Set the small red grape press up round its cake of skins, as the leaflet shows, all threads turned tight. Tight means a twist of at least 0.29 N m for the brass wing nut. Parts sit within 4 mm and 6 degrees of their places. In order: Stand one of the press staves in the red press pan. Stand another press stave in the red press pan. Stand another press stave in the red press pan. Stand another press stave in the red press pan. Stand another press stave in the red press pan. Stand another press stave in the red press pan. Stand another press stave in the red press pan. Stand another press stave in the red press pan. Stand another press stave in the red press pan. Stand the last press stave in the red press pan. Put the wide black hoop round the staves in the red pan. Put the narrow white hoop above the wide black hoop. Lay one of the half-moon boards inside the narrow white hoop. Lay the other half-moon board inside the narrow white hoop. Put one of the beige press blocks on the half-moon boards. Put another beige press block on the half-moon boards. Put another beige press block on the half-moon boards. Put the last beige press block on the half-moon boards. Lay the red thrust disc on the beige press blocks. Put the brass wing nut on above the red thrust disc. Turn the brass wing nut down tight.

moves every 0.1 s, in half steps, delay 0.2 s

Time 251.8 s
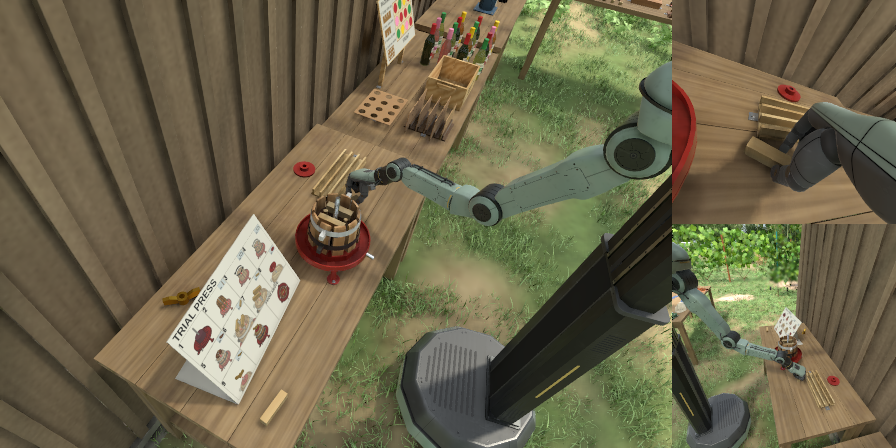C549 R543783529484598492439496579010t520535649i521576651m508552590r487549579e630703452

Rt500505499i501494498m500500499r500500499
Rt501511497i502489496m500499496r500500496
Rt501515496i502487496
R500490500m500500496r500500496
R500468500t501514496i502486496m500500496r500500497
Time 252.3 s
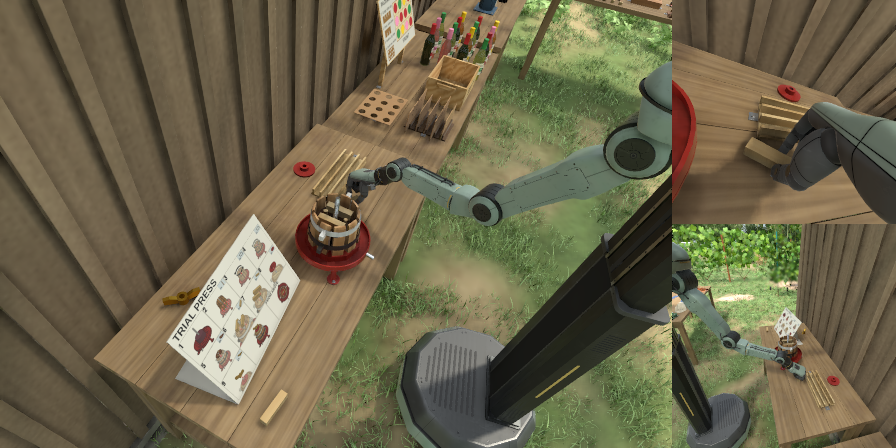C549 R543783529484598492439496579007t520536649i521572650m508552588r487549577e630703452

R502452499m500500496r500500497
R500444497m500500496r500501497
R499434493500498500500m500500496r500501497
R500424487500496500500
R502414480499492498500t502514496m500500496r500501497
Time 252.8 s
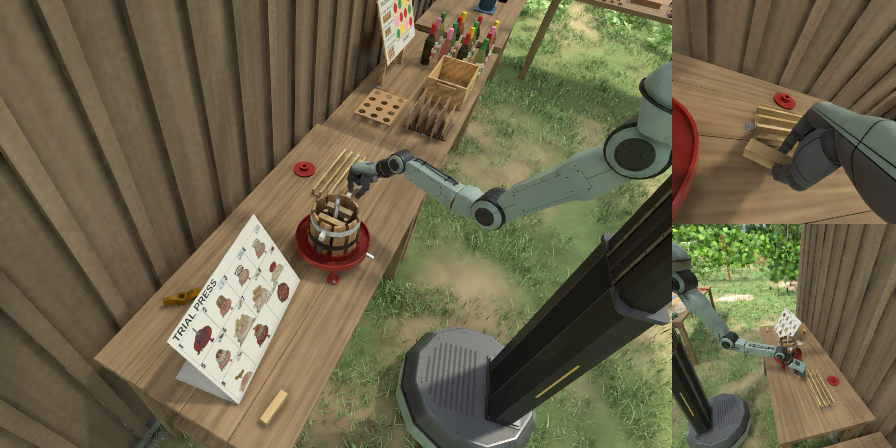C549 R543772529484598492439496579007t519537648i521572650m508552582r487550572e632705450

R503404469499490498500
R502402459498488501500
R503404453498484501500m500501498r500501499
R501408445497482500500
R499414436497482500500
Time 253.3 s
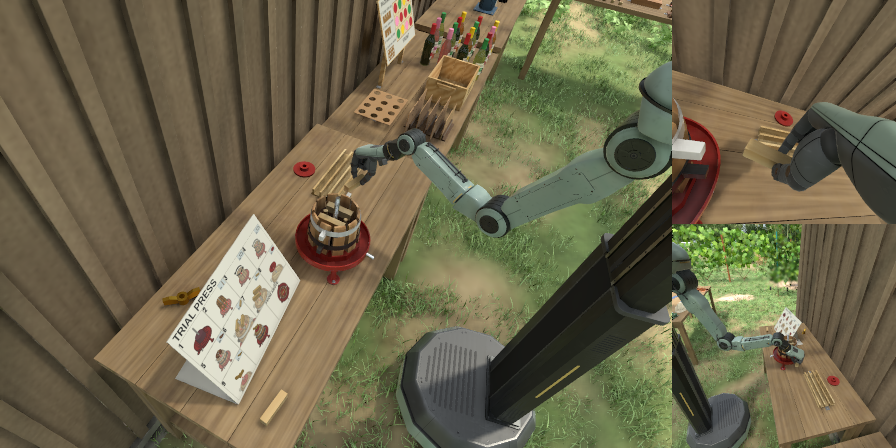C549 R544746521484598491432495573007t519537648i521572650m508552577r487551568e636708446

R494426424497482500500
R490442412497480500500
R485460403499478498500
R480474397499480498500
R472482398499480498500
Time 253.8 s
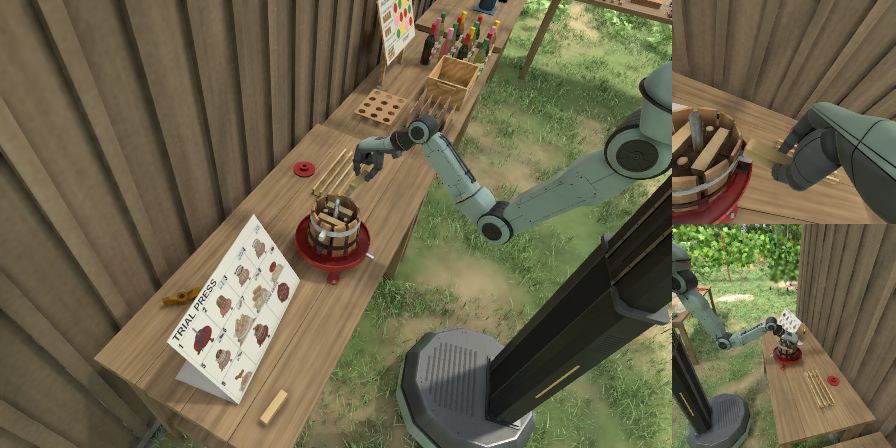C549 R543726500485598488420495560007t519537648i521572650m508553576r487552568e636709441

R465490402499480498500
R459500420497484500500
R455510443497490500500
R465520467500494500500
R484528487
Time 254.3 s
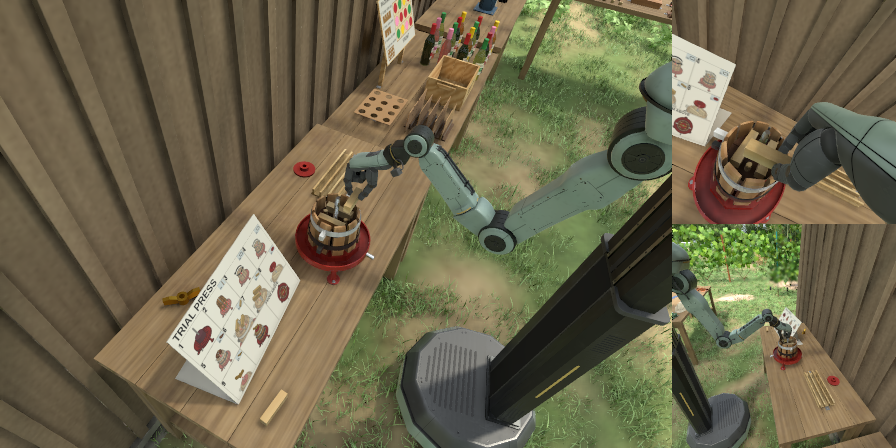C549 R534724473489598486411496546007t519537648i521572650m508553576r487552568e634711433

R497526497498498501500
R500512500
hold
hold
hold
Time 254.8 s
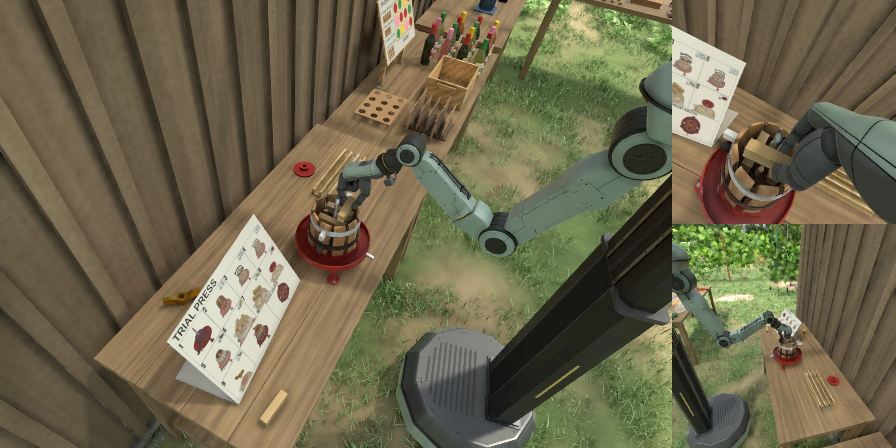C549 R532728472489598486411496545007t519537648i521572650m508553576r487552568e635711432

hold
hold
R500502503496504498500
R498508504490508498500
R497520503
R498528501
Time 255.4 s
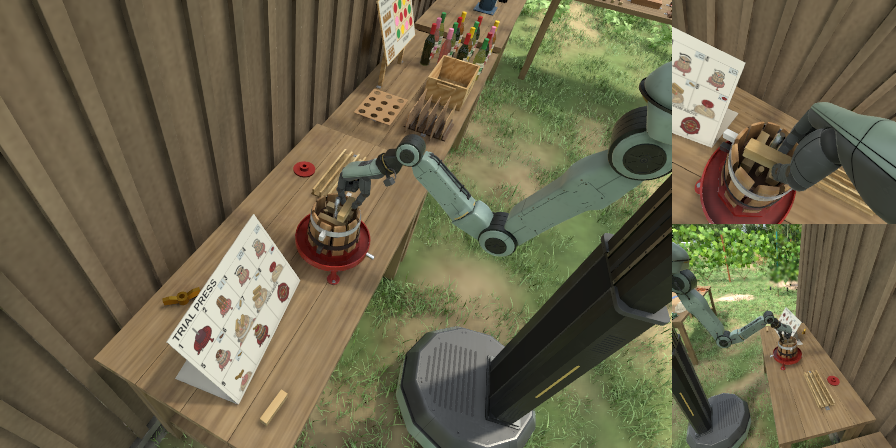C549 R532729472489598485411497546007t519537648i521572650m508553576r487552568e634711432

R502526499t503513497m500501500
R502516499
R500508500
R500504500
hold
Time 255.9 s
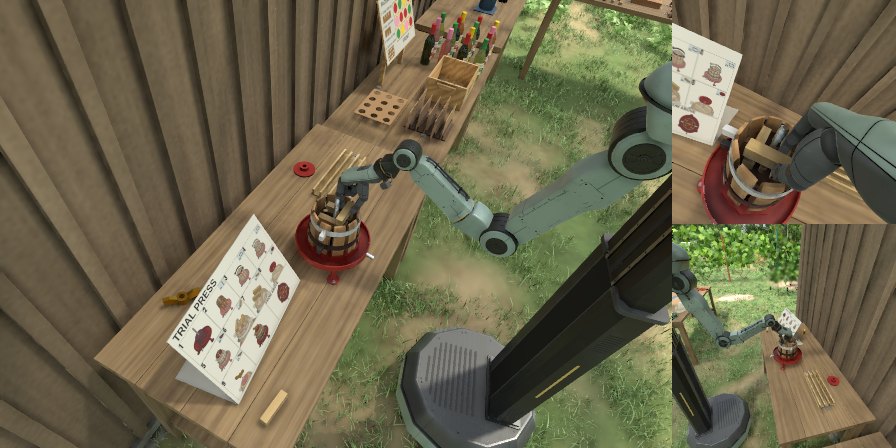C549 R531735472489598482412499548008t520536649i521572650m508554576r487552568e635711432

hold
hold
Rt501507498i501493498
Rt500500499i500499500
Rt500499500i500501500
hold
